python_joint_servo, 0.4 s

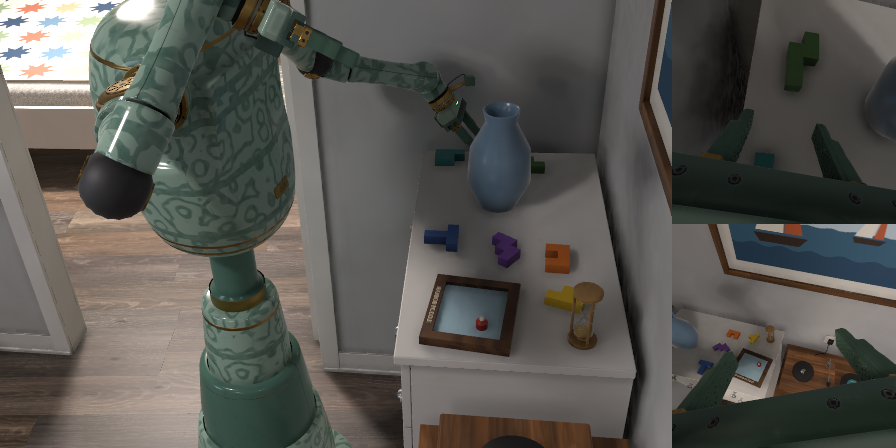R joints 103 63 -45 129 -125 108 -6, 378 -221 664, 77 34 -54, 52 -82 24, 110. L joints -7 47 11 66 81 -46 162, 393 626 71, 62 7 -78, 11 -99 0, 67. Torso joints 604. Base. Camera 785 -1226 1118, -33 76 -57, 93 35 -7
right.servo_j([1.797, 1.098, -0.787, 2.247, -2.179, 1.878, -0.099])
right.gripper.move(0.110)
left.servo_j([-0.113, 0.822, 0.191, 1.150, 1.412, -0.801, 2.823])
left.gripper.move(0.067)
torso.move(0.604)
base.move(0.000, 0.000, 0.000)

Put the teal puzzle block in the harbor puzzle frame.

right.servo_j([1.798, 1.100, -0.784, 2.250, -2.176, 1.879, -0.098])
left.servo_j([-0.315, 0.787, 0.297, 1.308, 1.359, -0.696, 2.881])
